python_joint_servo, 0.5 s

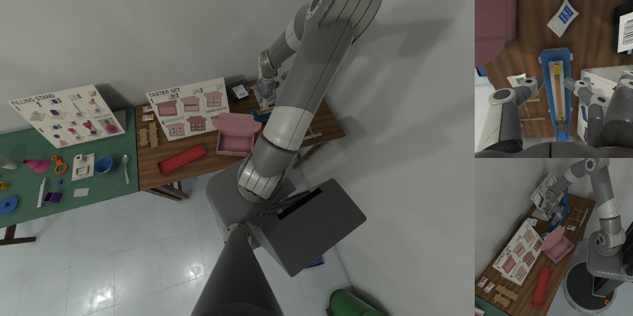R joints 61 40 27 110 -40 44 -3, 458 -319 161, 0 0 -100, 91 -41 -1, 36, tips 0 -30 176, 30 122 159, 0 28 178, -30 125 157. Torso joints 888. Camera -12 128 911, 31 -19 -93, -51 -86 0
arm.servo_j([1.066, 0.692, 0.478, 1.921, -0.702, 0.762, -0.052])
arm.gripper.move(0.036)
arm.move_thumb(0.000, -0.030, 0.176)
arm.move_index(0.030, 0.122, 0.159)
arm.move_middle(0.000, 0.028, 0.178)
arm.move_ring(-0.030, 0.125, 0.157)
torso.move(0.888)

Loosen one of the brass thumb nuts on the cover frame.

arm.servo_j([0.910, 0.695, 0.283, 1.915, -0.497, 0.672, 0.713])
arm.move_thumb(0.000, -0.031, 0.176)
arm.move_index(0.030, 0.125, 0.156)
